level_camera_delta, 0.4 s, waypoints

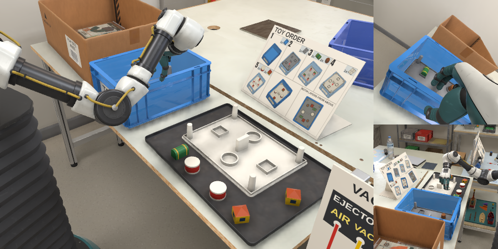R -105 531 1049, -18 98 8, -61 -18 77, 42, tips 15 19 124, 24 76 125, 6 75 125, -10 40 66, -21 39 59. Base. Camera 746, 0 58 82, 100 1 0

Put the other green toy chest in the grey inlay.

R557567359497500488503t500498500i500501500m500501500r500500500l500500501 B500500500
